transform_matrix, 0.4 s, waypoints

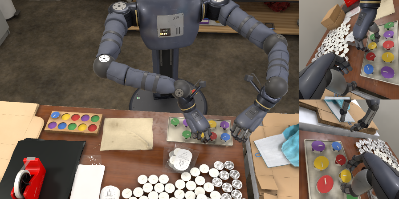R 606 49 27, -1 0 -100, 84 54 -1, 42, tips 15 18 125, 24 75 126, 7 75 126, -10 40 66, -21 39 59. L 658 190 91, 0 0 -100, -48 88 0, 29, tips 15 -25 124, 21 -69 125, 4 -69 125, -13 -69 121, -28 -71 109. Base. Camera 1263 -165 1032, -66 2 -76, 10 99 -5
right matrix: -0.543 0.840 -0.006 0.606 0.840 0.543 0.001 0.049 0.004 -0.005 -1.000 0.027; gripper: 0.042; thumb: 0.015 0.018 0.125; index: 0.024 0.075 0.126; middle: 0.007 0.075 0.126; ring: -0.010 0.040 0.066; little: -0.021 0.039 0.059
left matrix: -0.880 -0.475 -0.003 0.658 -0.475 0.880 -0.002 0.190 0.004 0.000 -1.000 0.091; gripper: 0.029; thumb: 0.015 -0.025 0.124; index: 0.021 -0.069 0.125; middle: 0.004 -0.069 0.125; ring: -0.013 -0.069 0.121; little: -0.028 -0.071 0.109
base: 0.000 0.000 0.000

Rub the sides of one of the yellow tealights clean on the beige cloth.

right matrix: -0.535 0.845 0.001 0.606 0.845 0.535 0.000 0.049 0.000 0.001 -1.000 0.023; gripper: 0.033; thumb: 0.015 0.021 0.125; index: 0.024 0.071 0.126; middle: 0.007 0.071 0.125; ring: -0.010 0.041 0.066; little: -0.022 0.040 0.059
left matrix: -0.880 -0.475 -0.004 0.658 -0.475 0.880 -0.002 0.190 0.004 0.000 -1.000 0.091; gripper: 0.021; thumb: 0.015 -0.028 0.124; index: 0.021 -0.067 0.125; middle: 0.004 -0.066 0.125; ring: -0.013 -0.068 0.121; little: -0.028 -0.070 0.109
